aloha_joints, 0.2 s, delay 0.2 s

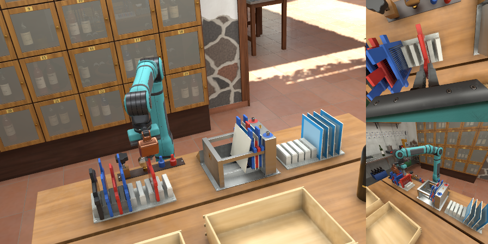R joints 3 -6 93 0 93 -15, 587 -31 1084, 0 0 -100, -20 98 0, 8. Base. Camera 1771 101 1829, -89 1 -46, 7 99 -12
[0.060, -0.111, 1.630, 0.002, 1.620, -0.260, 0.07, 0.000, 0.000, 0.000]

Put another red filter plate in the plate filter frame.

[0.052, -0.075, 1.414, 0.002, 1.800, -0.252, 0.00, 0.000, 0.000, 0.000]
